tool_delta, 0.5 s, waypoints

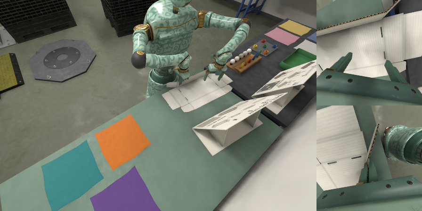R 164 775 738, 0 100 0, -49 0 87, 2. L 395 747 751, -3 100 2, 100 3 6, 96. Base. Camera 818, 0 82 57, 100 0 0

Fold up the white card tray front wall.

R487503500500500499498 L497528502508506525496 B500500500
